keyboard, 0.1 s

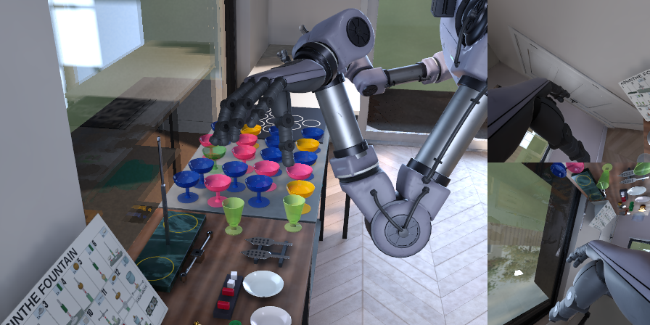R 131 323 1403, -66 -75 -2, -55 50 -67, 88, tips 15 -5 125, 25 99 125, 5 98 125, -11 40 66, -27 37 60. L 13 287 634, -21 81 -54, 78 48 41, 96, tips 15 12 123, 26 -105 124, 5 -106 125, -16 -106 122, -40 -102 103. Base. Camera 762, -1 44 90, 100 1 0

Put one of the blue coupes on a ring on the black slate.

R> a6 f14 w2 k7 e2 l5
